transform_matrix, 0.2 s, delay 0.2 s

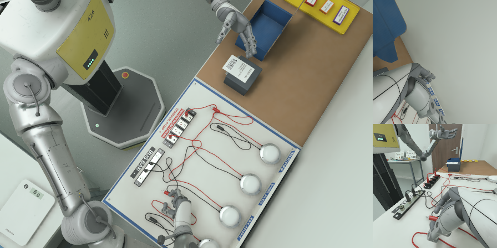R 552 -357 38, -61 3 -79, 4 100 0, 12, tips 16 31 122, 18 70 124, 6 47 80, -11 44 72. L 546 187 329, 30 -95 9, -90 -25 35, 104, tips 9 10 133, 25 -112 135, 6 -113 135, -11 -113 131. Base. Camera 568 -260 1093, -7 19 -98, 90 43 2
right matrix: -0.788 0.043 -0.614 0.552 0.034 0.999 0.027 -0.357 0.615 0.000 -0.789 0.038; gripper: 0.012; thumb: 0.016 0.031 0.122; index: 0.018 0.070 0.124; middle: 0.006 0.047 0.080; ring: -0.011 0.044 0.072
left matrix: 0.305 -0.903 0.303 0.546 0.188 -0.254 -0.949 0.187 0.933 0.347 0.092 0.329; gripper: 0.104; thumb: 0.009 0.010 0.133; index: 0.025 -0.112 0.135; middle: 0.006 -0.113 0.135; ring: -0.011 -0.113 0.131
base: 0.000 0.000 0.000

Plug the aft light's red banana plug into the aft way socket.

right matrix: -0.789 0.068 -0.611 0.546 0.051 0.998 0.045 -0.342 0.613 0.004 -0.790 0.008; gripper: 0.011; thumb: 0.016 0.030 0.123
